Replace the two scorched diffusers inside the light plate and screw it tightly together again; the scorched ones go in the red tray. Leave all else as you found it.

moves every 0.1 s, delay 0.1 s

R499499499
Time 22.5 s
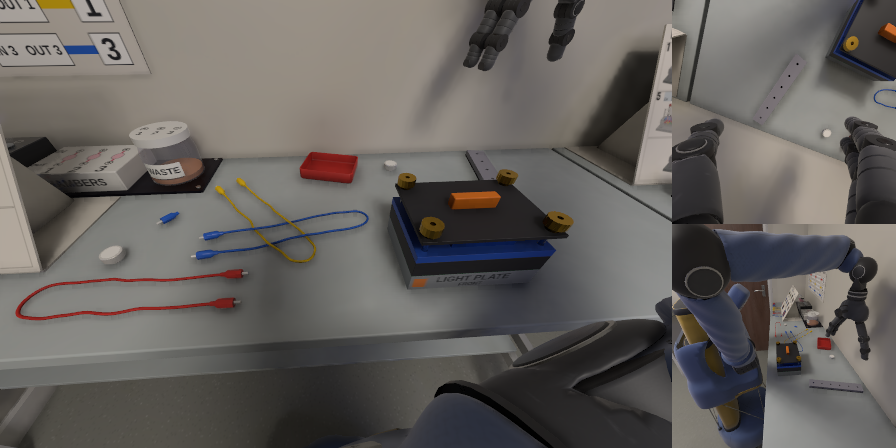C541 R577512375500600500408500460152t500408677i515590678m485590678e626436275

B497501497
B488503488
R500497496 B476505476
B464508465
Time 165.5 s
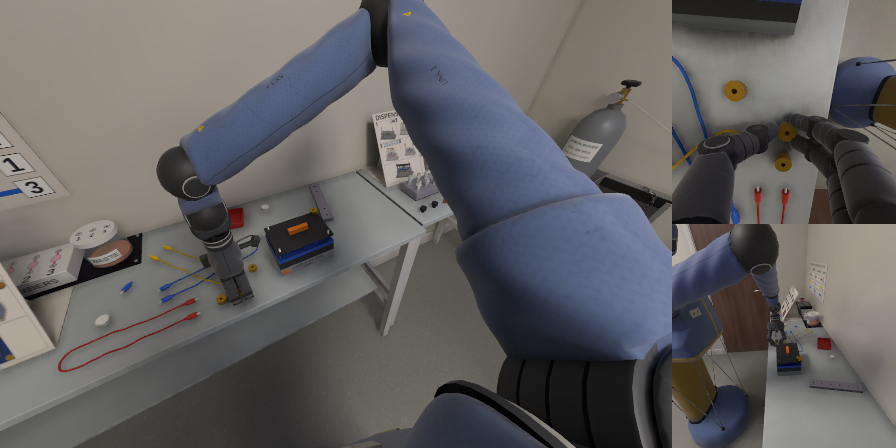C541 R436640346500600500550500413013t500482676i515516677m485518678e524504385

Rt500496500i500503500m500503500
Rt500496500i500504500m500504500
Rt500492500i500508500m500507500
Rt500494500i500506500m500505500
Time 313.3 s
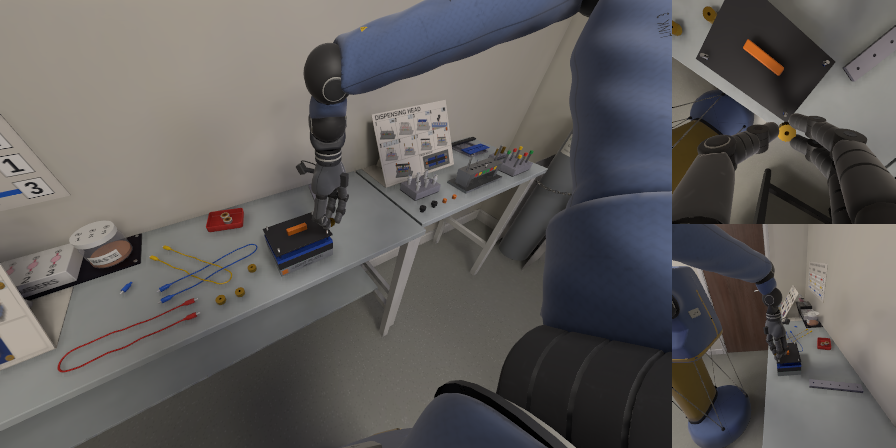C541 R496608380500600500544500590012t500482676i515516678m485519677e598486370

hold
hold
hold
hold
hold
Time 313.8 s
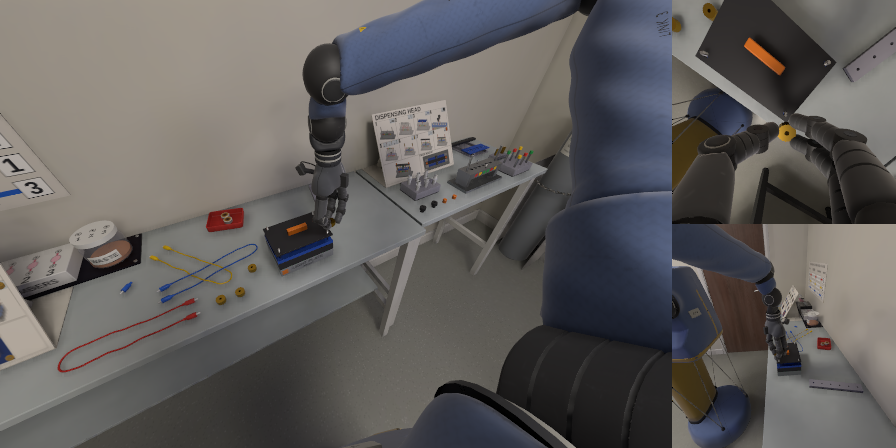C541 R496608380500600501543499590012t500482676i515516678m485519677e598485370

R499499499
R498500499
R497502500
R496503500
R496503500
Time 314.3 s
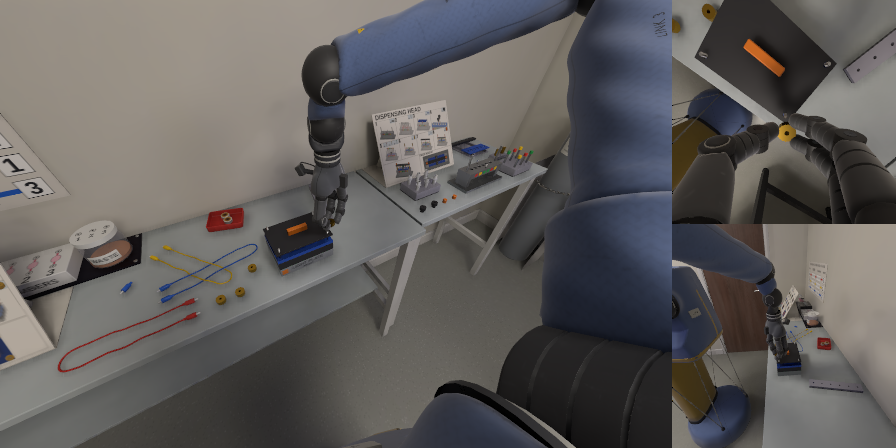C541 R496609380500600501543499590012t500482676i515516678m485519677e597486371

R497503500
R497503499
R497502499
R497502500
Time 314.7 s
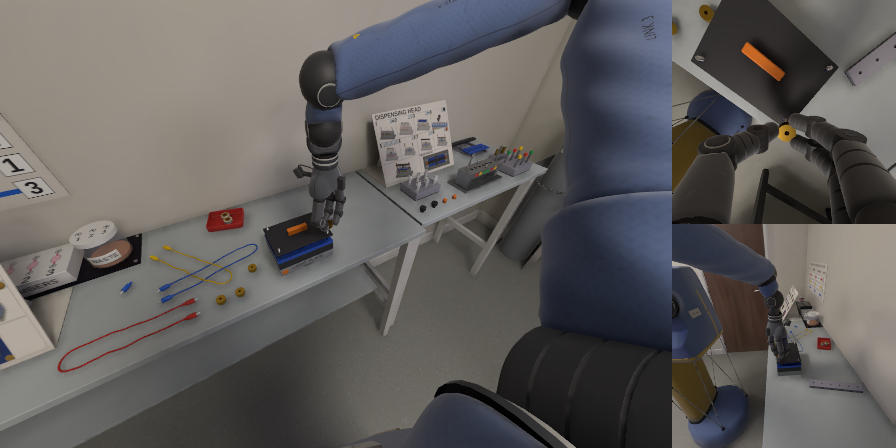C541 R494611380500600501543499590012t500482676i515516678m485519677e595487372

R498503500
R499504499
R499503499
R499502498
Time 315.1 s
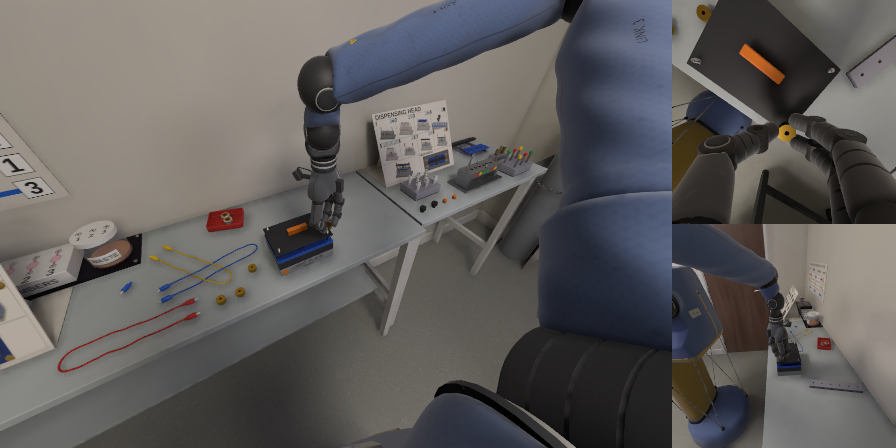C541 R494613381500600501543499590012t500482676i515516678m485519677e594488373

R499502498
R500502499
R500503499
R499503499
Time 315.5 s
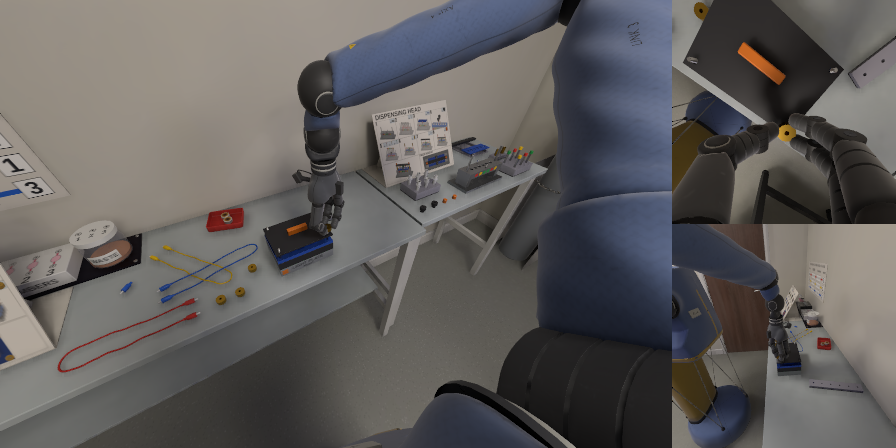C541 R494615381500600501543499590012t500482676i515515678m485519677e594489374

R499503499
R500499499
R500498499
hold
